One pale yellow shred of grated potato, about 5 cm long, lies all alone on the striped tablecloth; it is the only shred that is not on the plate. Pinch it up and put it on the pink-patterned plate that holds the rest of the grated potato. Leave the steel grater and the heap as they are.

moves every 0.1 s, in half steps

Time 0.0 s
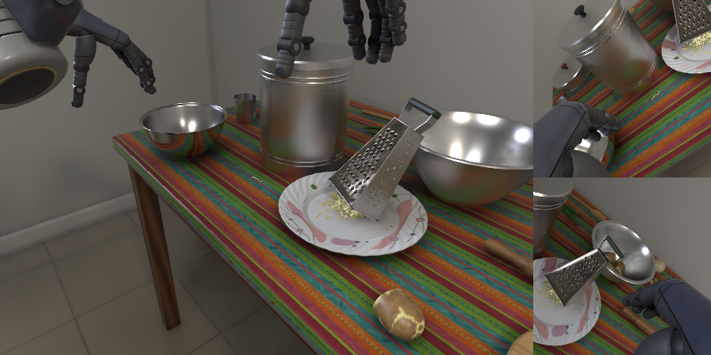C529 R516520350500600500579500561096t515488623i521606624m504606625r487607622l472604602e438515339 L439544399500600500421500438096t515512623i521394624m504394625r487393622l472396602e414537324

R499498498 L499498498
Lm500502500
Li498500500m500519499r500511501l500502501
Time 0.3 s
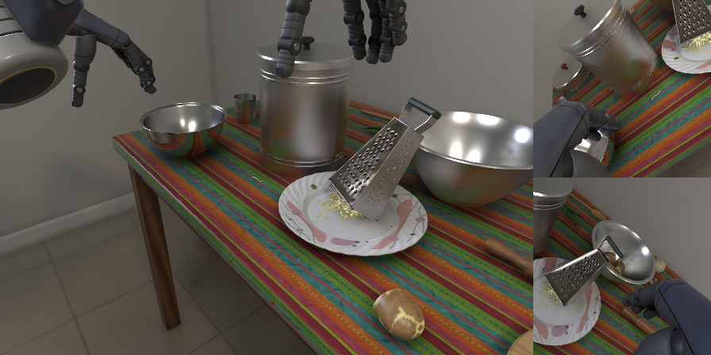C529 R517520350500600500579500561096t515488623i521606624m504606625r487607622l472604602e438515339 L439544399500600500421500438096t515512623i521394624m504395625r487393622l472396602e414537324

L497500500i496500500m500544485r500542494l502524507
Li495500500m501555462r502563467l506554496
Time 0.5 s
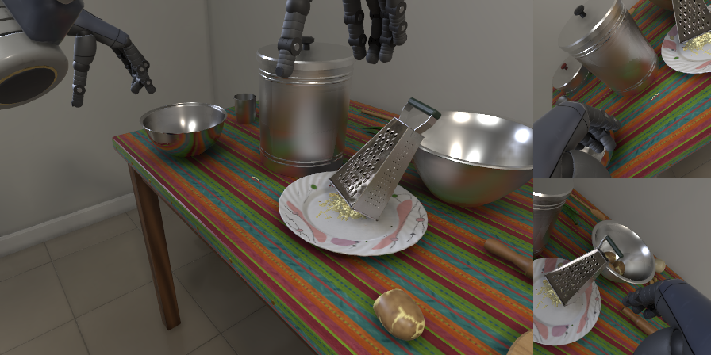C529 R517520350500600500579500561096t515488623i521606624m504606625r487607622l472604602e438515339 L439544399500600500421500438091t515512623i519394624m504417622r487410622l472403606e414537324

Lm502541456r503551448l507561468
Li498500500m502517469r502523457l505538455
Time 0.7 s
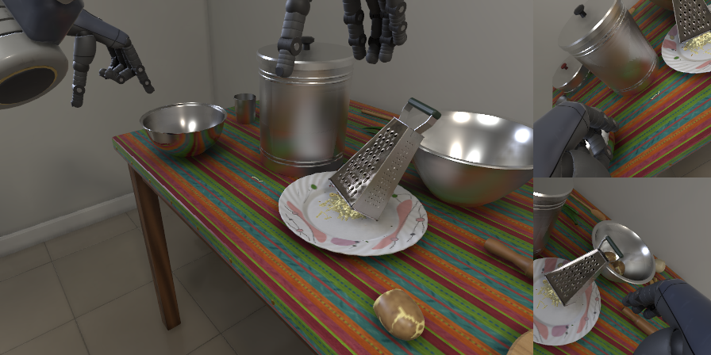C529 R517520350500600500579500561096t515488623i521606624m504606625r487607622l472604602e438515339 L439544399500600500421500438071t515512623i516396624m505455585r490460581l478459586e414537324

Ll501511465
Lm500501494l500500486
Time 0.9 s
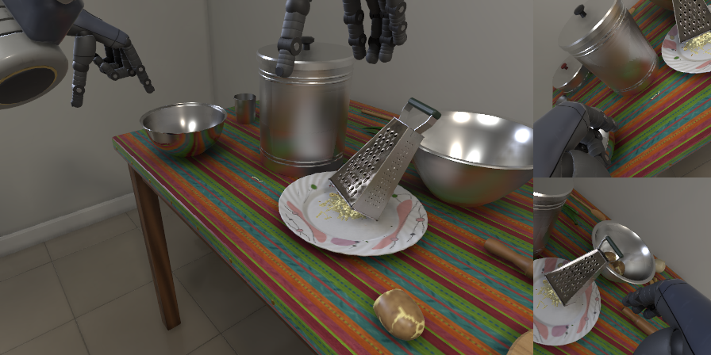C529 R517520350500600500579500561096t515488623i521606624m504606625r487607622l472604602e438515339 L439544399500600500421500438072t515512623i515395624m506456578r490461571l478462564e414537324

Lt500499500i500501500m500500496r500499495l500499494
L510504503499496498500t500491501i500509501
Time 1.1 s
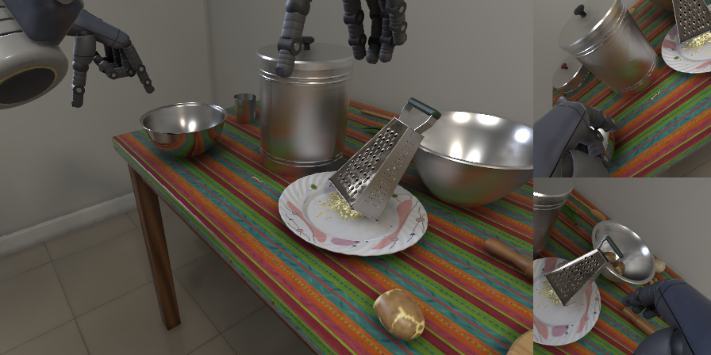C529 R517520350500600500579500561096t515488623i521606624m504606625r487607622l472604602e438515339 L439544399500600500421500438071t515512623i515395624m506457576r490460569l478462562e414537324

L523510510499490498500t500487501i500511501
L539518518499484496500t500486499i500515495
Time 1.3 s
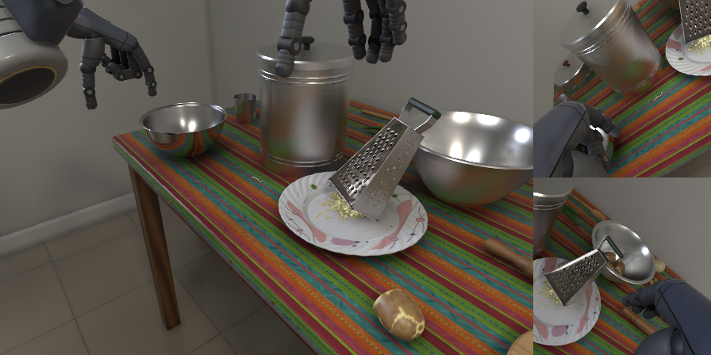C529 R516520350500600500579500561096t515488623i521606624m504606625r487607622l472604602e438515339 L441545400500600499423500436059t515504624i516403625m506456575r490460566l478461560e414537324

L555526526498478494500t500488493i500514489
L567534533498476494500t500487486i500514483e498510514
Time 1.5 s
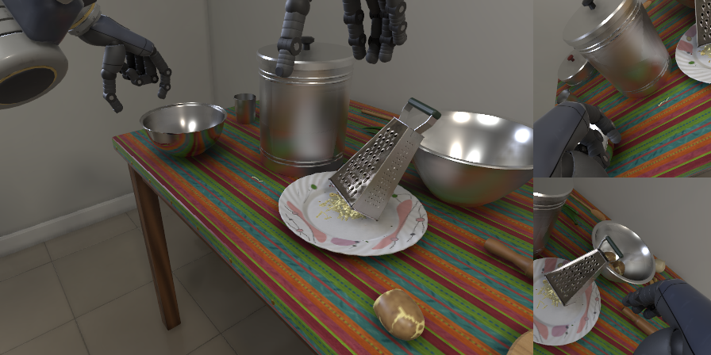C529 R517520350500600500579500561096t515488623i521606624m504606625r487607622l472604602e438515339 L449549404503600498431501428041t515493620i516417617m506456575r490460566l478461560e414538324

L572538536498476494500t501489485i501511488e498514524
L574542535498478494500t501488489i501510494
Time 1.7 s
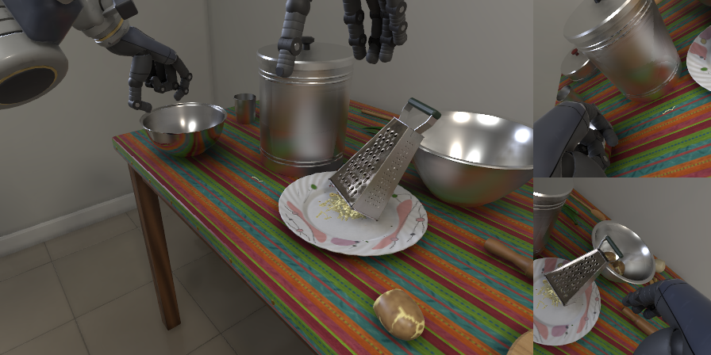C529 R517520350500600500579500561096t515488623i521606624m504606625r487607622l472604602e438515339 L458554408505600497437501422030t516485610i516424608m506456575r490460566l478461560e414539327

L572546536498478494500t501488495i501510499
L571548535498476494500i501505500
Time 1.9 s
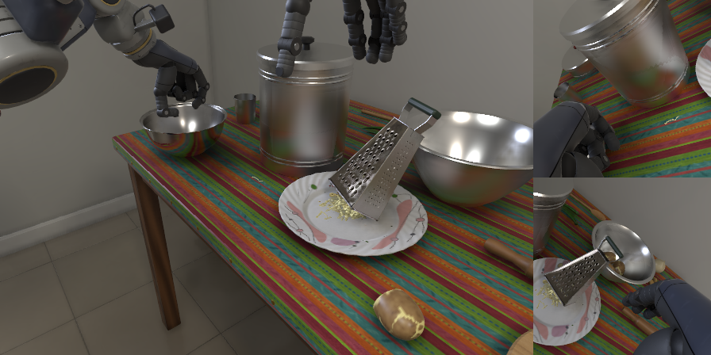C529 R517520350500600500579500561096t515488623i521606624m504606625r487607622l472604602e438515339 L466559412507600496444501417020t517478607i517430608m506456575r490460566l478461560e415539329

L570550533498476494500t500497499i500505500
L568554534498476494500t500499500i500501500
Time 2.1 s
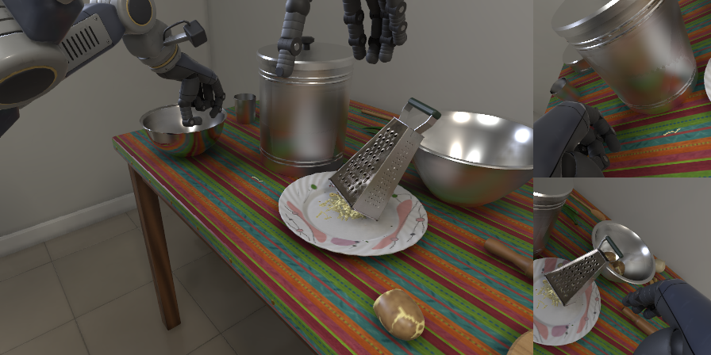C529 R517520350500600500579500561096t515488623i521606624m504606625r487607622l472604602e438515339 L474565416509600496452501412016t517476607i517432608m506456575r490460566l478461560e417538331

L565558534498476494500t500500499i501506498m500500498r500500499l501500498
L562562529500478493500t500499500i500502500m500500499r501500500l501500500e510506543
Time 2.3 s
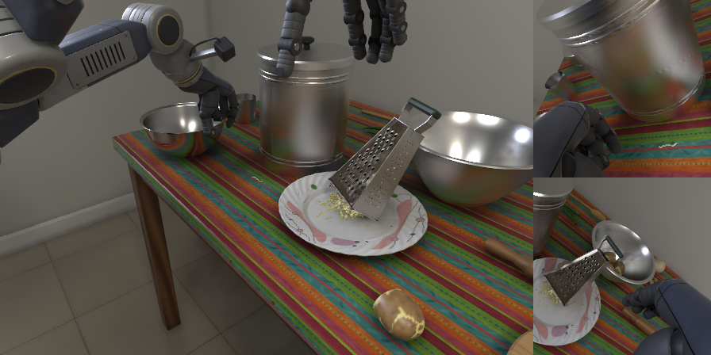C529 R517520350500600500579500561096t515488623i521606624m504606625r487607622l472604602e438515339 L481572419511599496459500409015t517475606i518434607m506456574r490460566l479461559e419537335

L556568528501478494500t500499499i500503499r501500500e505508546
L545568524499476496500t501492497i501507497m500500498r500500498l500500498
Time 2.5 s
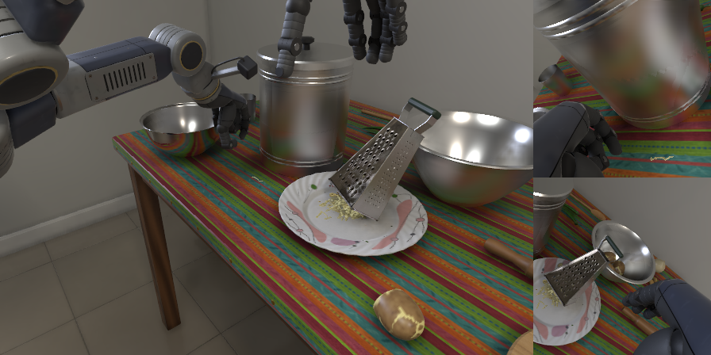C529 R517520350500600500579500561096t515488623i521606624m504606625r487607622l472604602e438515339 L487580422513599496467501406013t517474606i518435607m506456573r491460566l479461560e419538340

L536560518498476494500t501497500i500499500m500500501r499500500l499500500
L522548513498478494500t500497500i500502500m500500501r499500499l500500499
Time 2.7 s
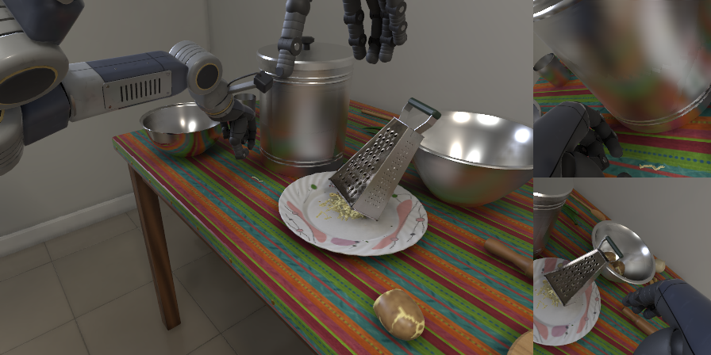C529 R517520350500600500579500561096t515488623i521606624m504606625r487607622l472604602e438515339 L491585424514599496474500403008t517470605i518438606m506456572r490460565l479461558e420537344

L510534507498482494500t500502502i499496502m500500502r500500501l500500501
L504520502499488496500
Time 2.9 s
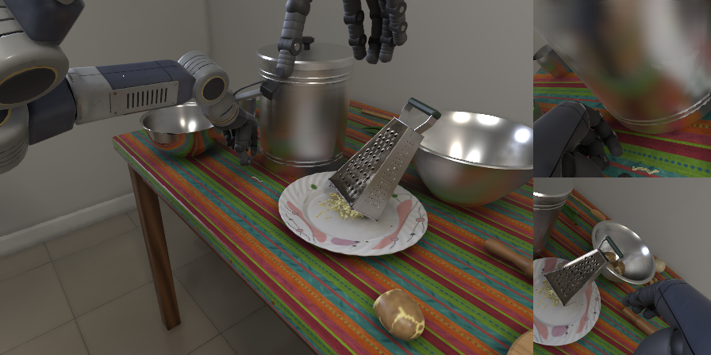C529 R517520350500600500579500561096t515488623i521606624m504606625r487607622l472604602e438515339 L492589425517598496482500402010t517471606i518436607m506456574r490460565l478461559e421537346

hold
hold
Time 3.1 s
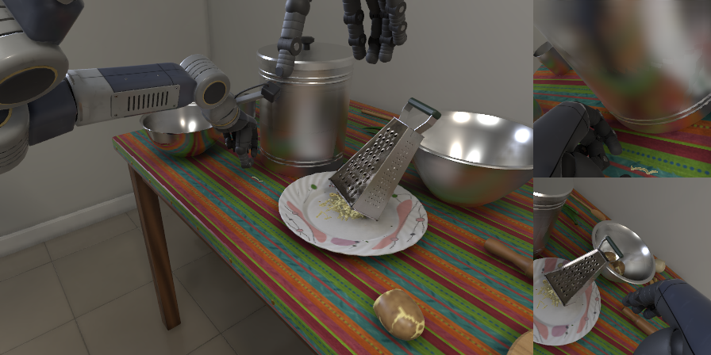C529 R517520350500600500579500561096t515488623i521606624m504606625r487607622l472604602e438515339 L493590425518598497483500401011t517472607i517434608m506456574r490460566l478461559e421537346

hold
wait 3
L496496498
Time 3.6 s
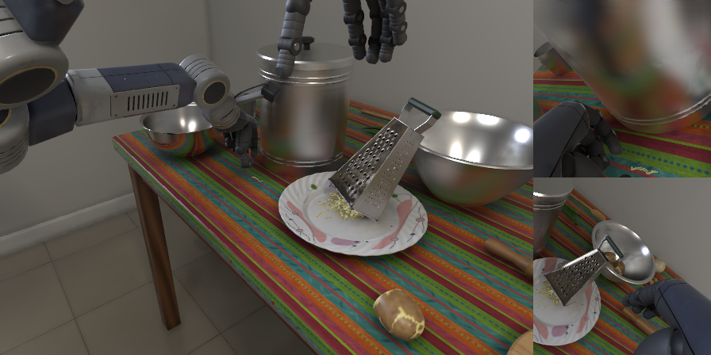C529 R517520350500600500579500561096t515488623i521606624m504606625r487607622l472604602e438515339 L493590425517598497483500401011t517472607i517434608m506456574r490460566l478461559e420537346

hold
hold
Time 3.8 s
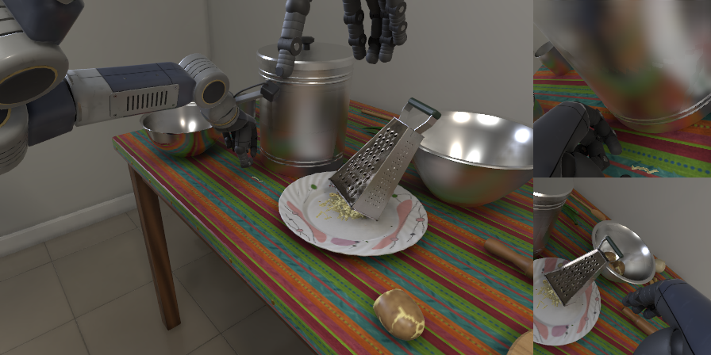C529 R517520350500600500579500562096t515488623i521606624m504606625r487607622l472604602e438515339 L492590425517598497483500401011t517472607i517434608m506456574r490460566l478461559e420537346

L500502500
L505514504
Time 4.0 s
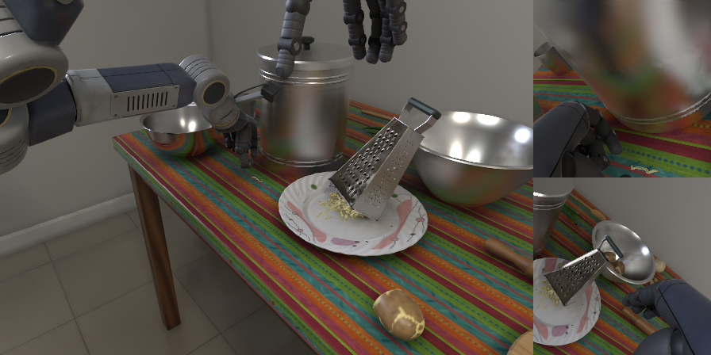C529 R517520350500600500579500561096t515488623i521606624m504606625r487607622l472604602e438515339 L492590425517598497483500401011t517472607i517434608m506456574r490460566l478461559e420537346

L510528507
R497500500 L508540507
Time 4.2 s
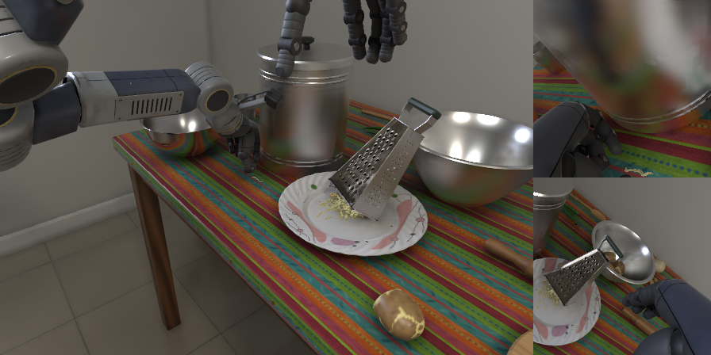C529 R517520350500600500579500561096t515488623i521606624m504606625r487607622l472604602e438515339 L494593426517598497483500401011t517472607i517434608m506456574r490460566l478461559e421537349

L504544502
L499538498
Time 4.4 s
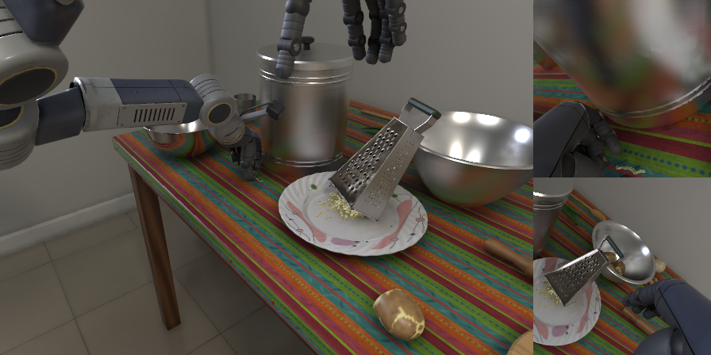C529 R516520350500600500579500562096t515488623i521606624m504606625r487607622l472604602e438515339 L495598426517598497483500402011t517472607i517434608m506456574r490460566l478461559e420538351

L497528500
L499518498
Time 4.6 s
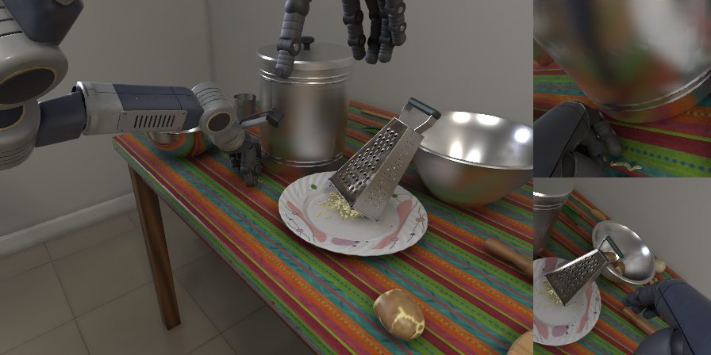C529 R516520350500600500579500561096t515488623i521606624m504606625r487607622l472604602e438515339 L495602426517598497483500401011t517472607i517434608m506456574r490460566l478461559e420539352

L499510498
hold
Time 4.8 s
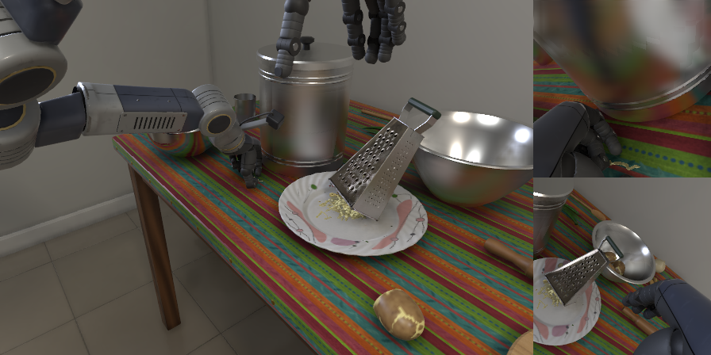C529 R516520350500600500579500561096t515488623i521606624m504606625r487607622l472604602e438515339 L495603426518598497483500401011t517472606i517434608m506456574r490460566l478461559e419539353

hold
hold
L496500498i500499500
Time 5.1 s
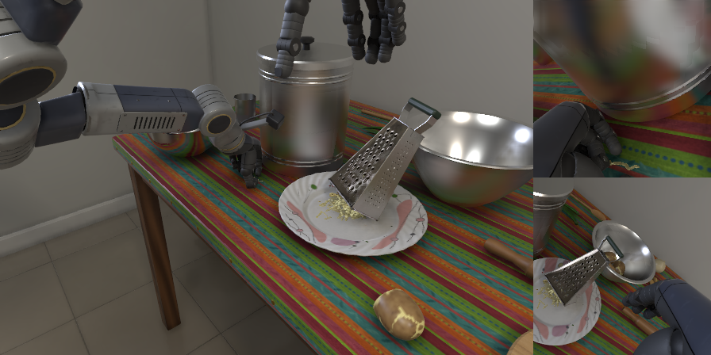C529 R516520350500600500579500562096t515488623i521606624m504606625r487607622l472604602e438515339 L495603426518598497483500401011t517472606i517434608m506456574r490460566l478461559e420539353

L496498498t500496500i500504500
Lt500495500
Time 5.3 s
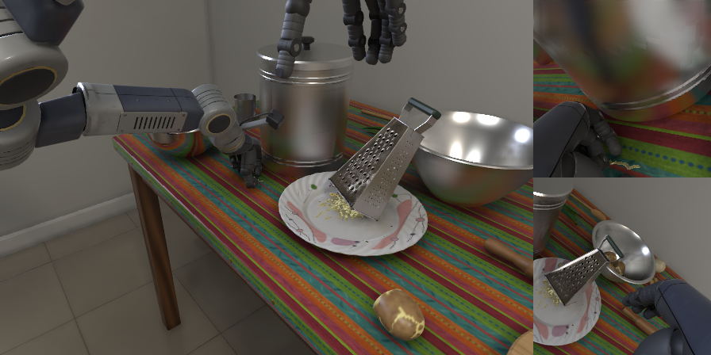C529 R517520350500600500579500561096t515488623i521606624m504606625r487607622l472604602e438515339 L495603426517598497483500401009t517470606i518436608m506456574r490460566l478461559e419539353

L497498500i501505500
Li500505500
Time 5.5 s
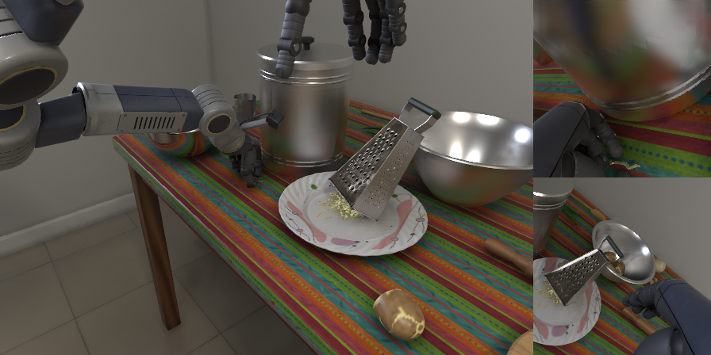C529 R516520350500600500579500561096t515488623i521606624m504606625r487607622l472604602e438515339 L495603426517598497483500401005t517468606i518438608m506456574r490460566l478461559e419539353

Li501505500
Lt500499500i500505500
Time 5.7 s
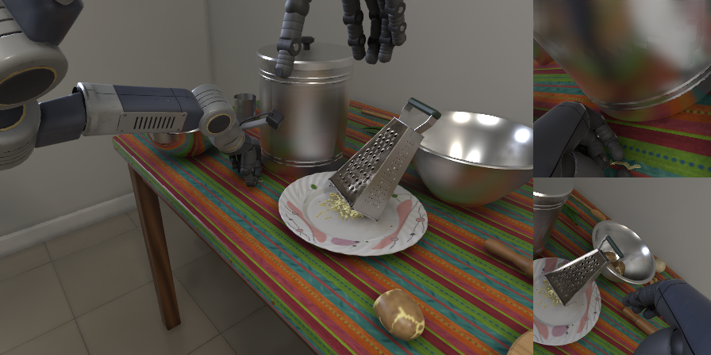C529 R516520350500600500579500561096t515488623i521606624m504606625r487607622l472604602e438515339 L494603426517598497483500401003t517467606i518441608m506456574r490460566l478461559e419539353

Lt500498500i501505500
Lt500497500i500505500
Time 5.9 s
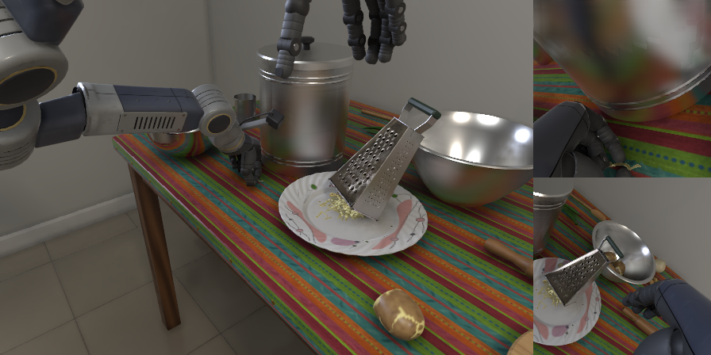C529 R516520350500600500579500562096t515488623i521606624m504606625r487607622l472604602e438515339 L495603426517598497483500401000t517466606i519445608m506456574r490460566l478461559e419539353

Lt500497500i501505500
Lt500497500
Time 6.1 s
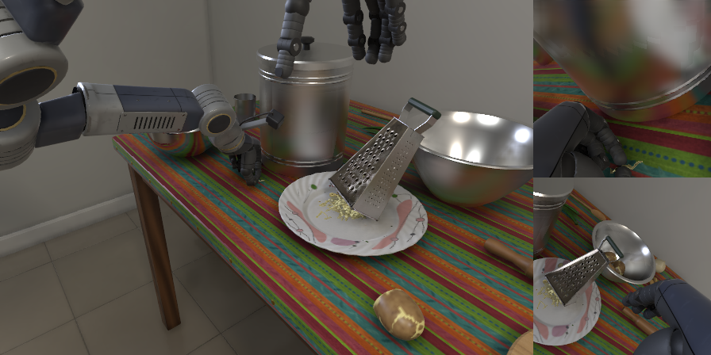C529 R516520350500600500579500562096t515488623i521606624m504606625r487607622l472604602e438515339 L495603426517598497483500401000t517464606i519447608m506456574r490460566l478461559e419539353

Lt500497500
Lt500497500
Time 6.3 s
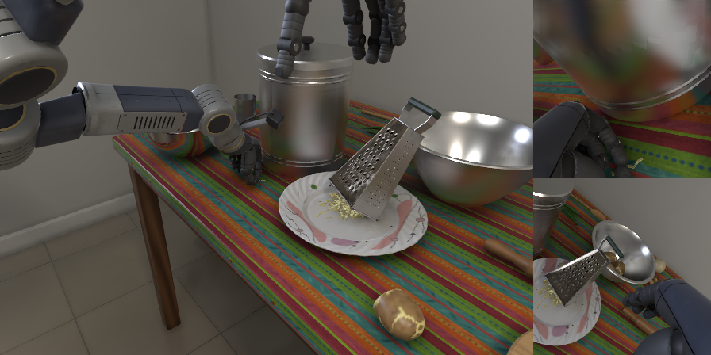C529 R516520350500600500579500561096t515488623i521606624m504606625r487607622l472604602e438515339 L495603426517598497483500401000t517462606i519448608m506456574r490460566l478461559e419539353

L499496498t500501500
L499490498t500499499i500503498m500500499r500500499l501500499
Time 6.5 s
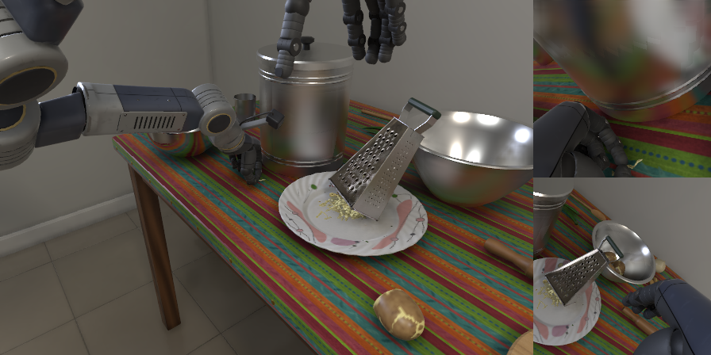C529 R516520350500600500579500561096t515488623i521606624m504606625r487607622l472604602e438515339 L495602426517598497483500401000t517462606i519448608m506456574r490460566l478461559e419539353

L499482498t501497498i501504497m500500497r500500497l501500497
L497476500i501505497
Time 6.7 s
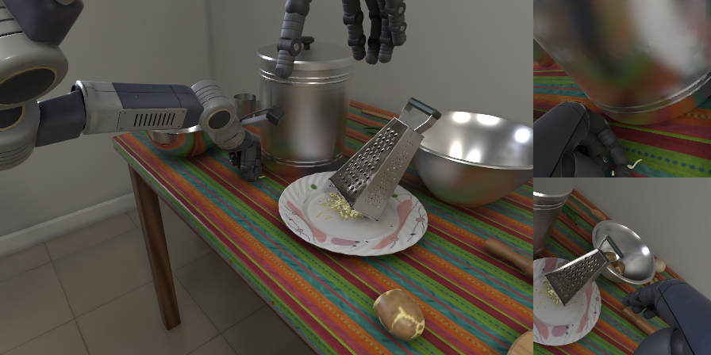C529 R516520350500600500579500561096t515488623i521606624m504606625r487607622l472604602e438515339 L495601426517598497483500401000t518462606i519449608m506456573r490460565l479461558e420539352

L498472497m500500497r500500497l501500497
L498466497t500499500i500503498m500500497r500500497l500500498e510488490
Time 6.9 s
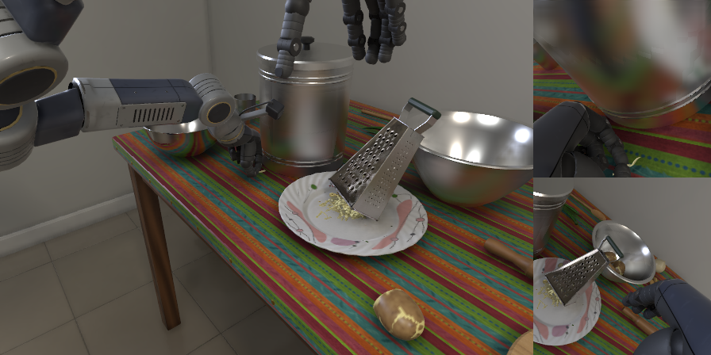C529 R516520350500600500579500562096t515488623i521606624m504606625r487607622l472604602e438515339 L494598426518598497483500401000t518461605i520449608m506456571r490460563l479461556e420538351

L499462498m500500497l500499498
L500474500m500500497r500499498
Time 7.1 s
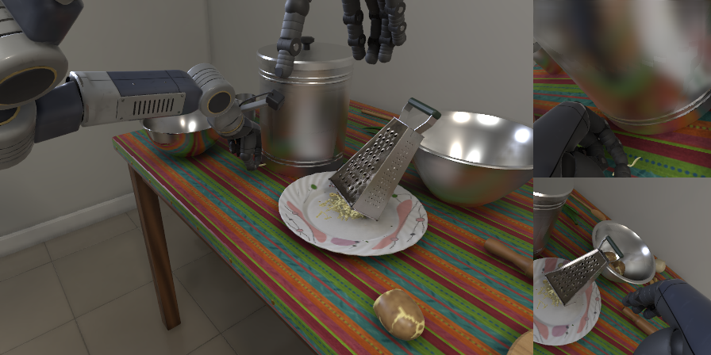C529 R516520350500600500579500561096t515488623i521606624m504606625r487607622l472604602e438515339 L495594426518598497483500401000t518461605i519449608m506456569r490460561l479461555e421537349

L497492500
hold
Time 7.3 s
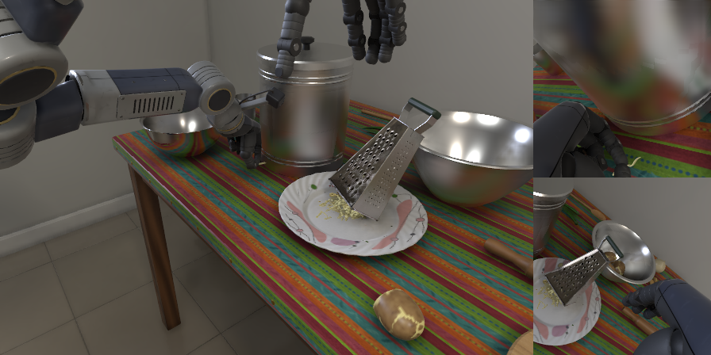C529 R516520350500600500579500561096t515488623i521606624m504606625r487607622l472604602e438515339 L495593426517598497483500401000t518461605i519449608m507456567r490459560l479460554e421537349

hold
L506488485499502498500
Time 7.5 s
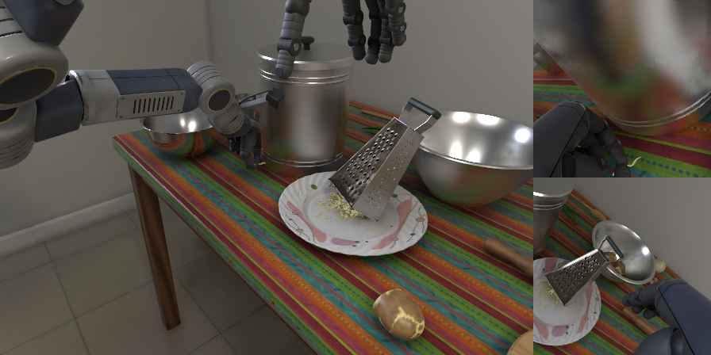C529 R516520350500600500579500561096t515488623i521606624m504606625r487607622l472604602e438515339 L495593426518598497483500402000t518461605i519449608m507456567r490459560l479460554e421537349

L517478470499506496500
L530472453500508493500
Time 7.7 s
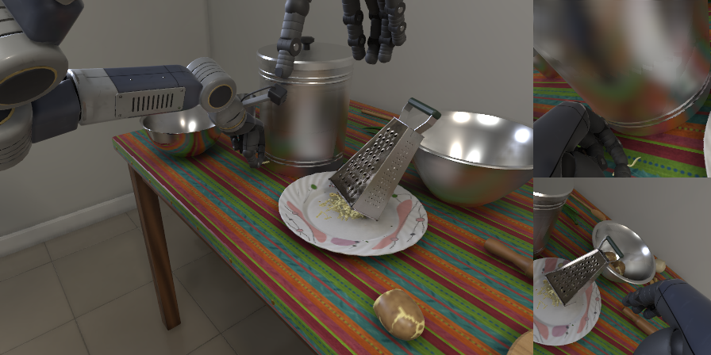C529 R516520350500600500579500562096t515488623i521606624m504606625r487607622l472604602e438515339 L497590422519598496480500402000t518461605i519449608m507456567r490459560l479460554e421536347

L536474438498508491500
L542480429498508491500e496504478
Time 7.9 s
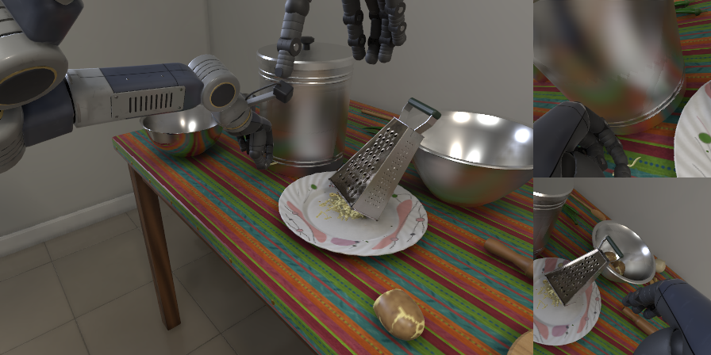C529 R516520350500600500579500561096t515488623i521606624m504606625r487607622l472604602e438515339 L501588417522597495478500403000t518461605i519449608m507456567r490459560l479460554e421536344

L544488425498508491500e494504482
L545496424498508491500e494504489
